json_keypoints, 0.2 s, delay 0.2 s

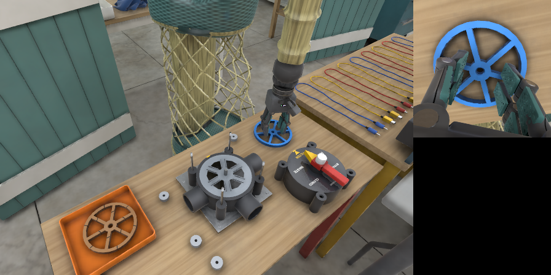R 516 -316 34, 1 -1 -100, -68 -74 0, 50. Camera 749 -975 645, -45 55 -71, 77 63 0
{"arm": {"points": [515.3, -315.3, 154.3, 540.0, -290.3, 34.3, 492.3, -342.0, 34.4]}}

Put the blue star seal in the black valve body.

{"arm": {"points": [515.3, -314.6, 143.4, 539.9, -289.5, 23.4, 492.3, -341.2, 23.4]}}
